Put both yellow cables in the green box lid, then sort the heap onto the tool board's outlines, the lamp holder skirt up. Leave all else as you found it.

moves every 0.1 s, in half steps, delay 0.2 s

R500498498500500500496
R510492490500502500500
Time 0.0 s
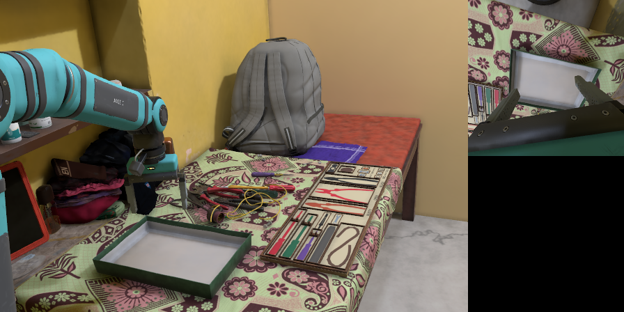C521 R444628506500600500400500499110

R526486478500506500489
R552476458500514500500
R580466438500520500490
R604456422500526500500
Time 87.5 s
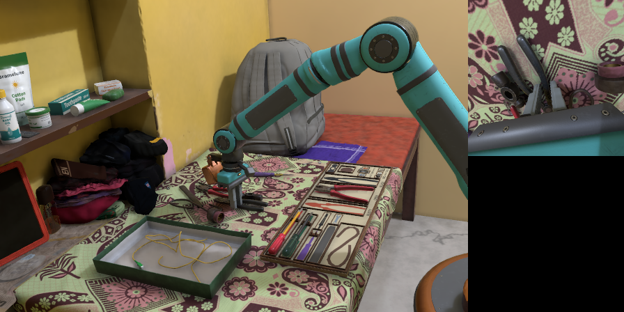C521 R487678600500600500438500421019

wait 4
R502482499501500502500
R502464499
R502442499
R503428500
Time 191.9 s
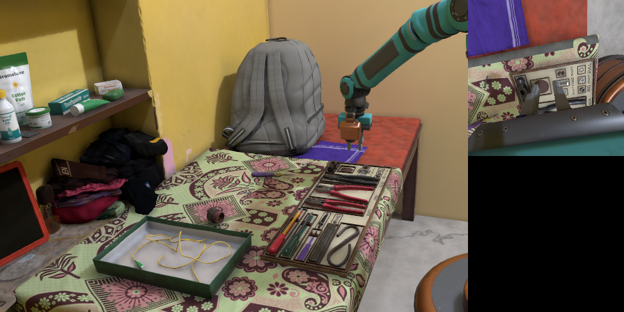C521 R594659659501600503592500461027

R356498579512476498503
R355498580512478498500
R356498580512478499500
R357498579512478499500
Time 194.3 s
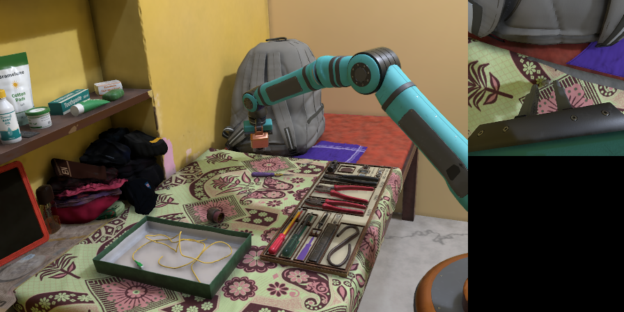C521 R512673708500597524600500499028

R502520504
hold
hold
hold
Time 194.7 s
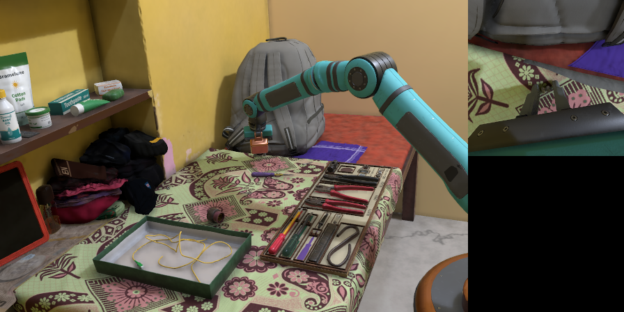C521 R512678709501597524600500498026

R500496500500500500497
hold
R502496500500500500497
hold
R502496498500500502497
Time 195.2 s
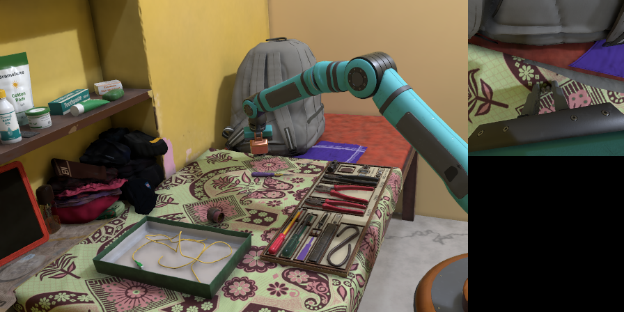C521 R512678709501597524600500498023

hold
R502496498500500500497
R502496500
R502488498500500500497
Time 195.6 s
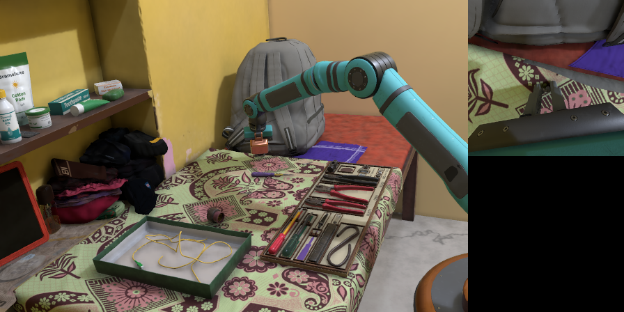C521 R512678709500597524600500498018

R500474494
R502454488
R502436484
R502432484
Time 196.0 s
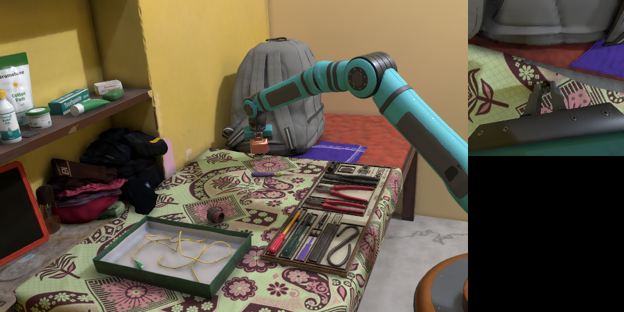C521 R512676709501597524600500498018

R502440486
R502456490
R502474494
R502488496
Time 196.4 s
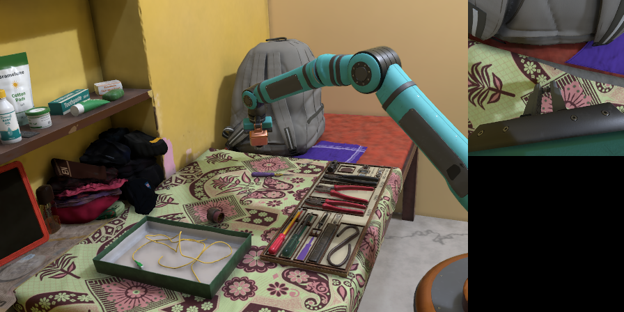C521 R512668707500597524600500498018

hold
hold
R504474492500502500500
R508454484500508500500
R527448471500528500500
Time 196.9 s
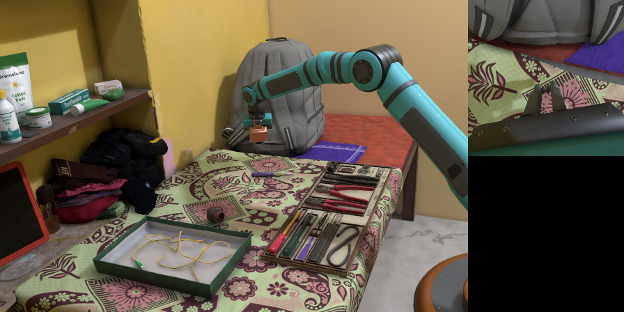C521 R512665706501597524600500498018

R546460458500550500500
R567478449500570500500
R575490444500580500500
R579494445500584500500
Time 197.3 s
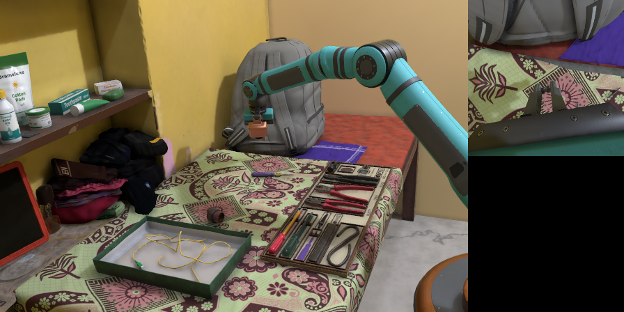C521 R515659702503597523599500485018

R581496443500586500500
R580496442500588500500
R581496441500588500500
R579496442500588500500
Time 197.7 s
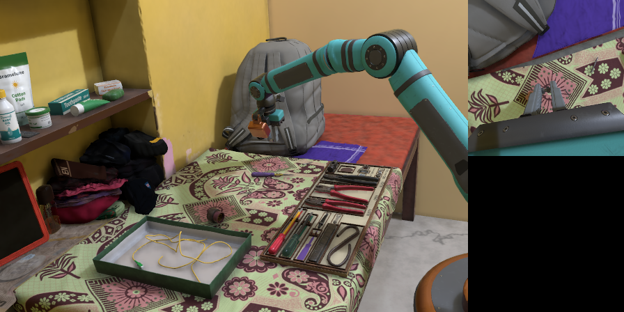C521 R527658694513597520582500443018

R579496441498588499500
R576496440498588499500
R575498439498586499500
R576496439501586498500
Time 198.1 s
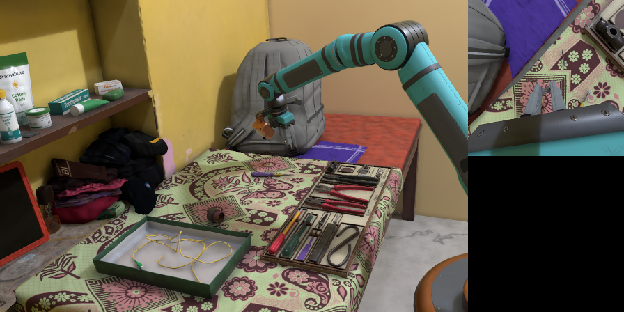C521 R541658683522597509538500408018

R576496440500586498500
R576496438500588500500
R574496439500588500500
R573496439500588500500
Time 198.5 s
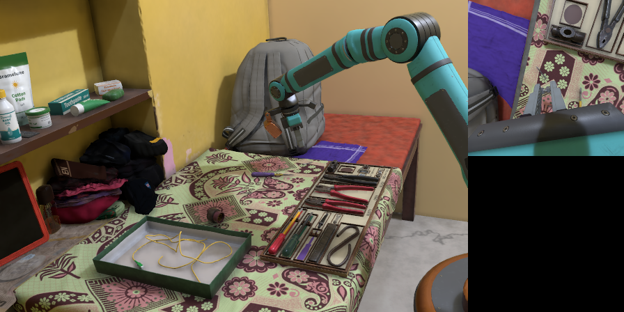C521 R554658673524597498490500400018

R574496440500588500500
R572496440500586500500
R572496441500586500500
R571496442498586501500
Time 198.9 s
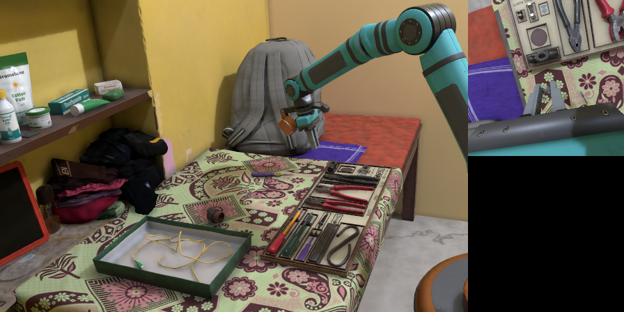C521 R565658663520597487443500418018

R571496443499588501500
R571496444500588500500
R569496443498588499500
R568498442498586499500
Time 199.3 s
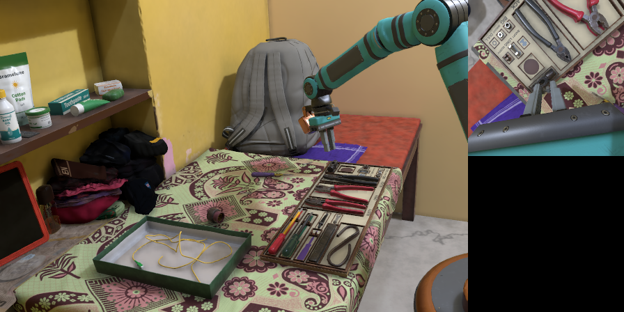C521 R577658654511597479411500455018

R570498445500586500500
R569504446500586500500
R568512448500582500500
R556532457500570500500
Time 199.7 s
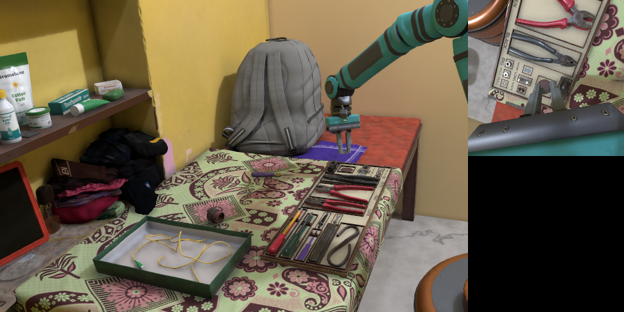C521 R588658645499597476400500503018

R544552466500552500500
R525564479500532500500
R513564490
R505550497
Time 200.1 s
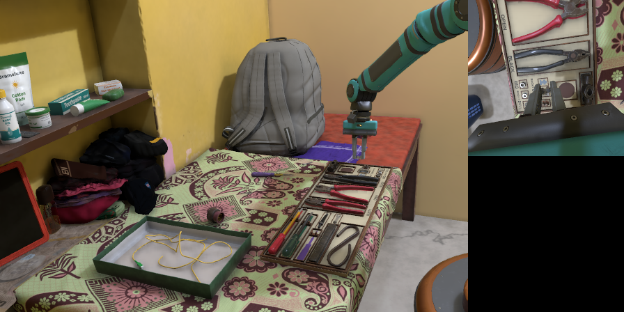C521 R596662639490597477407500538018

R504538498
R502526499
R502520499
R502512499
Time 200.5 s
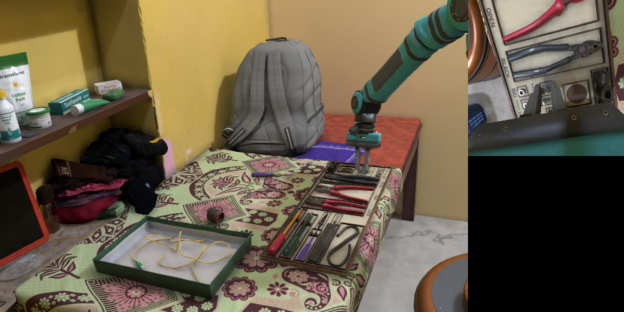C521 R598672637489597478410500544018

hold
hold
hold
R502498499500500500507
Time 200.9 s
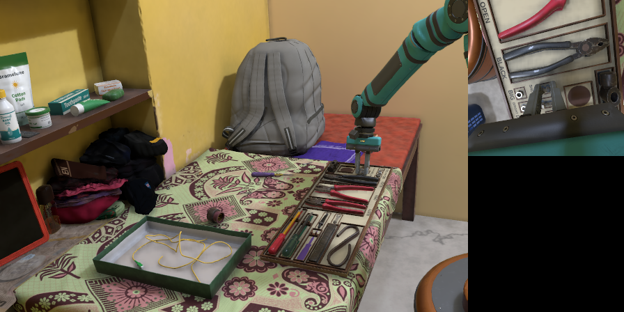C521 R598675637489597478410500544018

hold
hold
hold
R502494499
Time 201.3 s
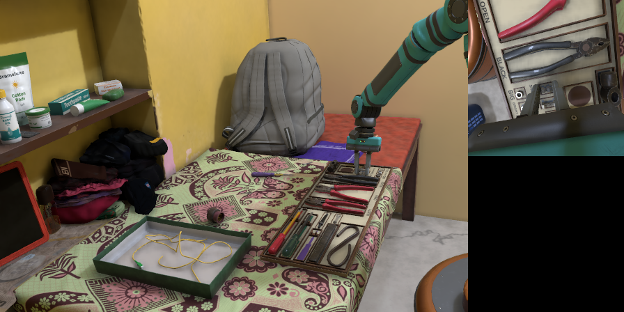C521 R598675637489597478410500544025

R504476503
R502452508500502500500
R488422517500506500500
R466404521498512501500
R420416518496520502500
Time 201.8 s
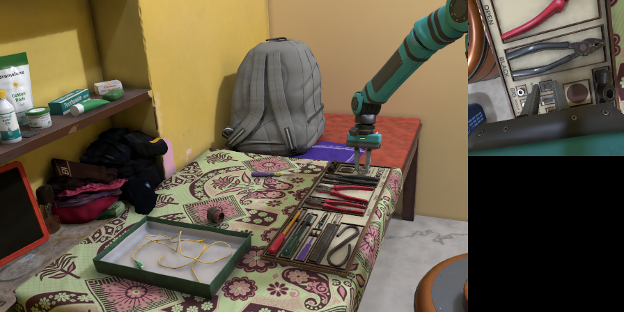C521 R598669639489597478411500545025

R378446512495530503500
R345476506495536503500
R334492502494540506500
R329496499495540506500
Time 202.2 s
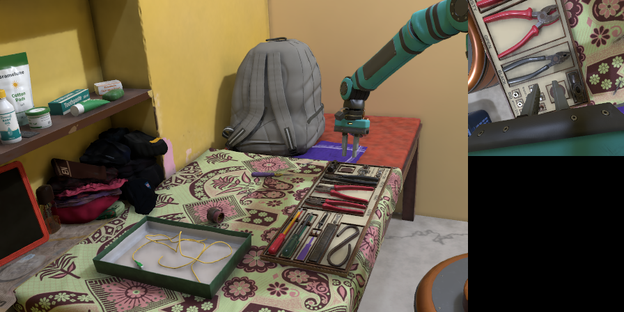C521 R584659641486597478416500555025

R329498499495540507500
R327498500495540507500
R329498500496540507500
R327498500495542509500
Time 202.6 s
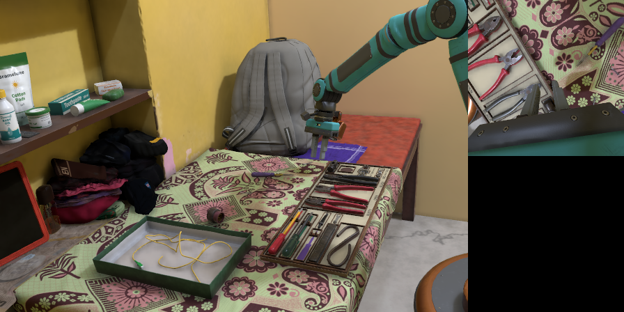C521 R556658642479596479431501572025

R328498502497542507503
R327498501497542508500
R328498502497540508500
R327498503497540510500
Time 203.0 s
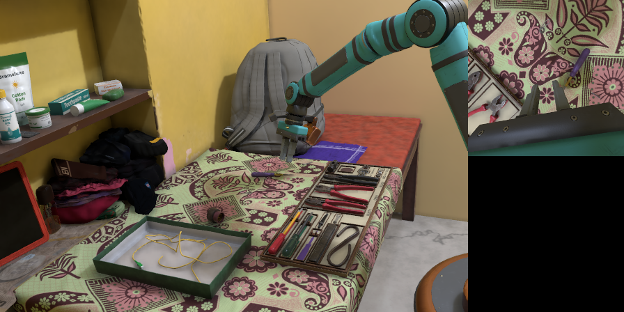C521 R528659642472594483449501586028

R327498503497540510500
R327498504498542510500
R329498504499542510500
R330498503500542508500
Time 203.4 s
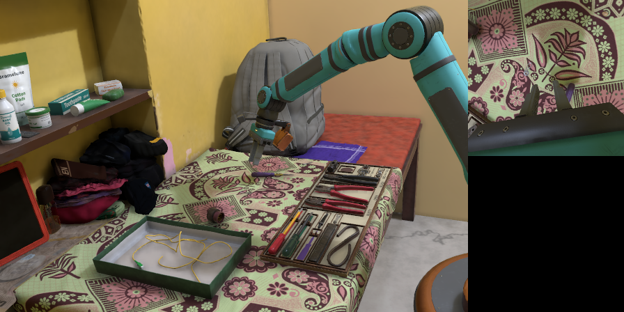C521 R496659643464593489472501596028

R329498503500540508500
R329498503501540508500
R329498504501540510500
R332498506502540510500
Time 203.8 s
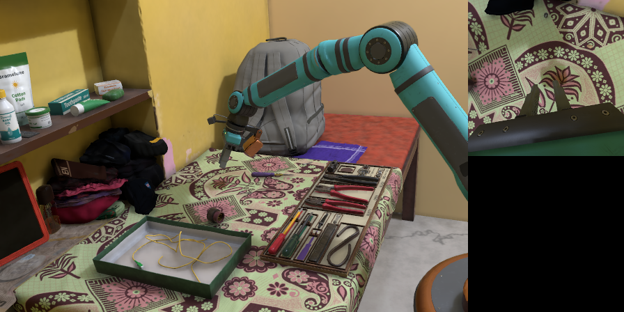C521 R472659643460591496492501600028

R334502507502540510500
R348520508503534508500
R370538510501526508500
R406548508501516506500
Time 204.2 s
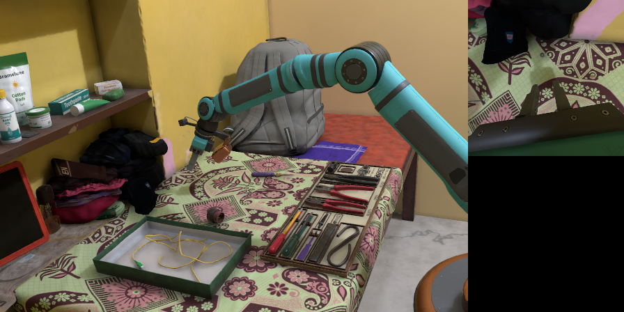C521 R444659644456590506515500599028

R442546508
R472530504
R490514502
hold
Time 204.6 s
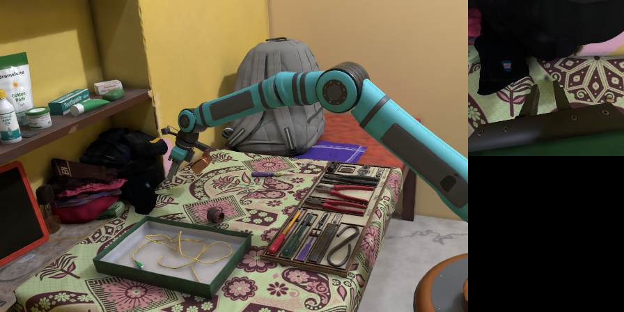C521 R429667645455589510524501597028

hold
hold
R496508501500504500497
R488520503502506500500
R481534505502506500497
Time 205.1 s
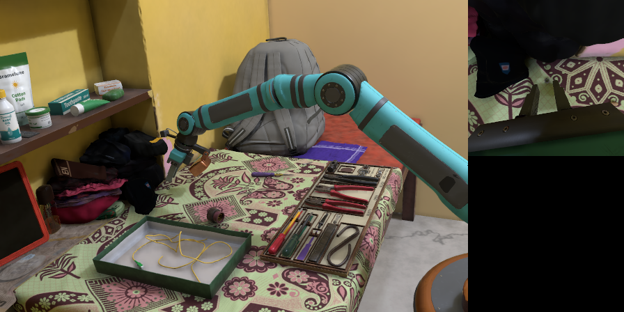C521 R428668645454588511524500597028

R479540506
R481536505500504500500
R485532504
hold
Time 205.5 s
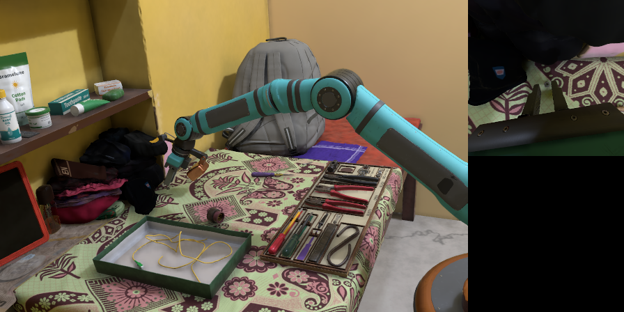C521 R425673646455588513527500596022

R496506501
hold
R502498499501500502497
hold
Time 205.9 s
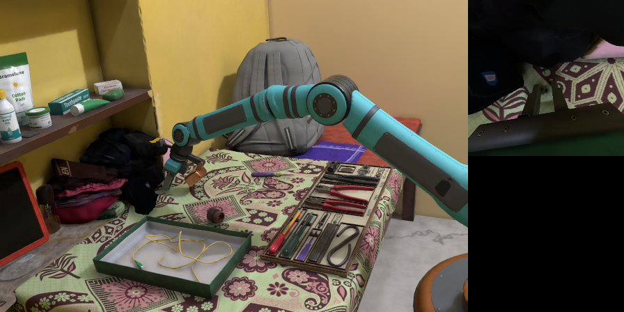C521 R423678647455588513528500596022

R502496499500500500497
hold
R502496499500500500497
hold
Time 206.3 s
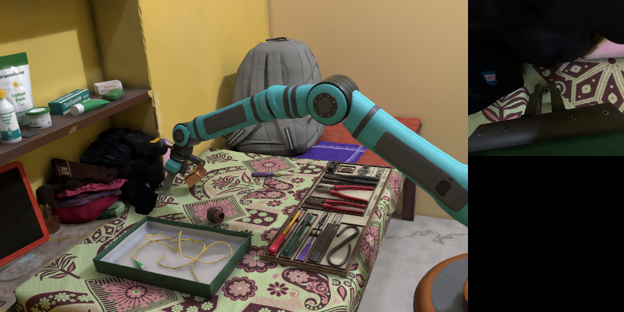C521 R423678647455588513528500596016

R501496498500500500497
hold
R501496498500500500497
hold
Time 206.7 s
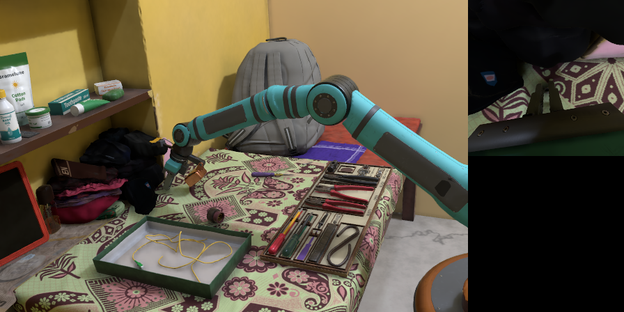C521 R423678647455588513528500596012

R504494499
R508482498
R515468496
R525448493
R531436491
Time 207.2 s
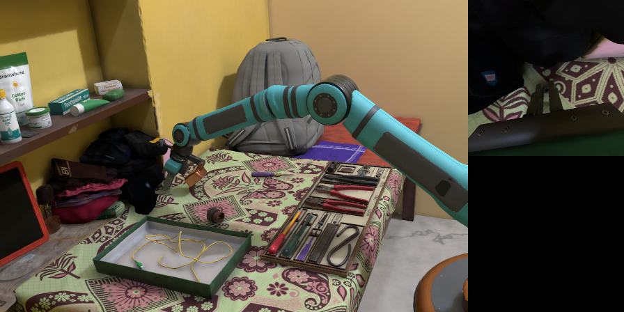C521 R424677647455588513528500596011

R531438491
R527452492
R517468495
hold
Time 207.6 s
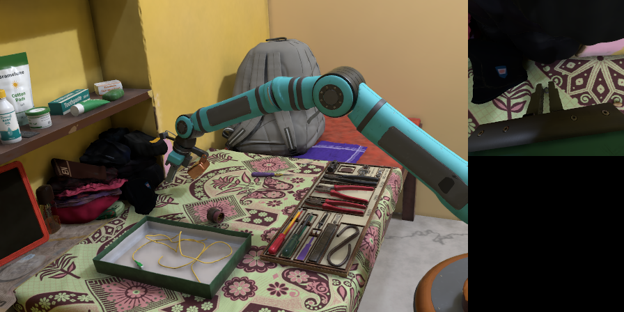C521 R427669646455588513528500596011

hold
hold
hold
hold
R502494499
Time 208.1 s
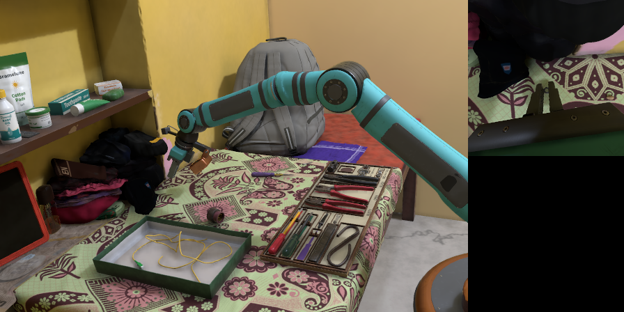C521 R429666645455588513528500596011

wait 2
R512476497
R527458494500498500500
R565448494500490500500
R602456494500482500500
R638472495500472500500
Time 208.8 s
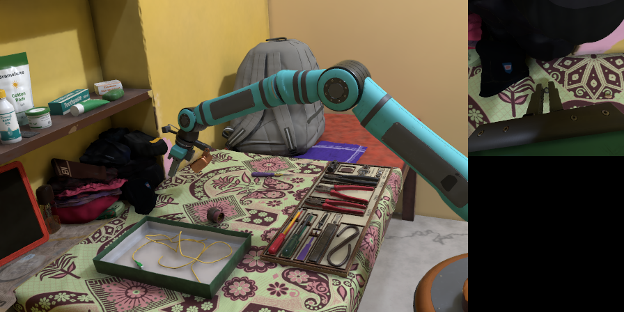C521 R431664645455588513528500596011

R658484496500466500500
R669492498500464500500
R672496498500462500500
R675496497500462500500
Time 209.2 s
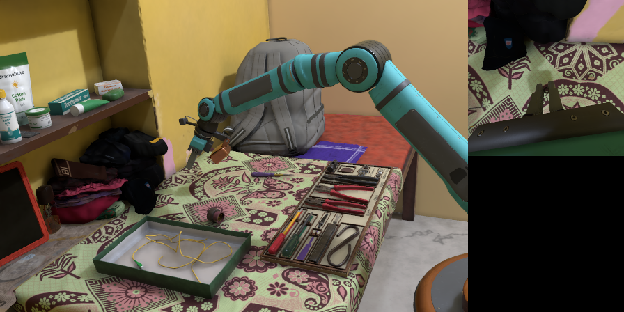C521 R450658644454588507515500599011

R674496496500462500500
R674496498500462498500
R675496497500462498500
R675496499500462498500
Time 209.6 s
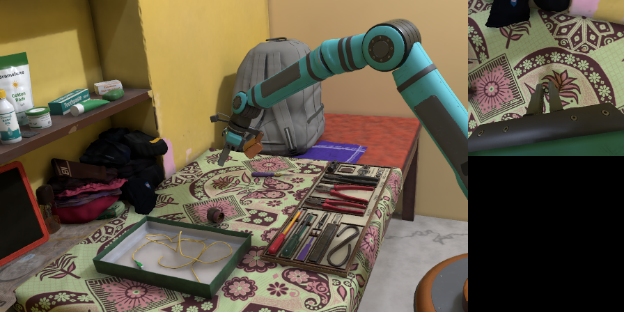C521 R478658644453588497494500600011

R675496498500462500500
R675496499500462500500
R675498500499462498500
R676498499499462497500
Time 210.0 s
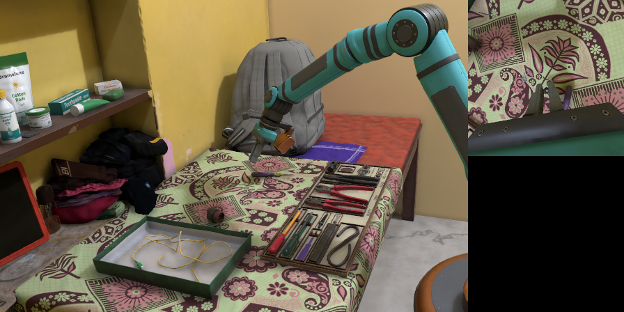C521 R506658644454588488472499596011

R675496500499462497500
R675496498501462498500
R675496499501462498500
R678496500501462498500
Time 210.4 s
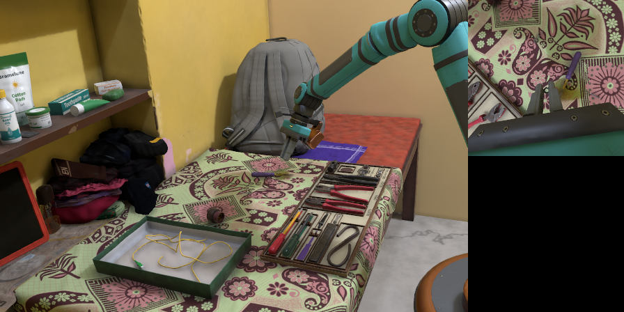C521 R538658644459588477450499587011

R677496502498460499500
R677498502498460499500
R677498502498460499500
R678496499500462497500
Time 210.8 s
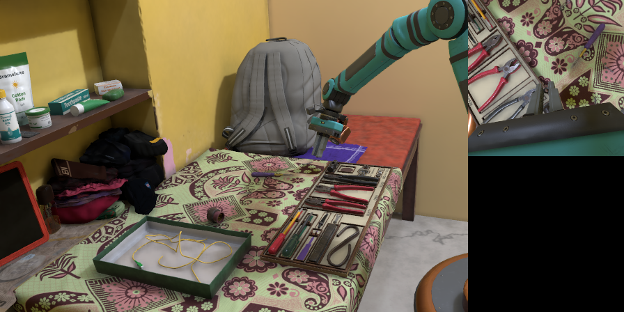C521 R567657644464588469433499574011

R678496501500462497500
R674502503500464497500
R665512503500464497500
R629534502501472497500
